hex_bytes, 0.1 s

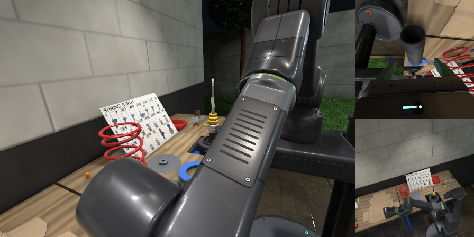R -18 290 275, 16 74 65, -97 0 24, 104. Base. Camera 418, -2 30 95, 100 8 0

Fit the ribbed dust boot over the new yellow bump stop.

8388028427FF7EE8000F2800800800
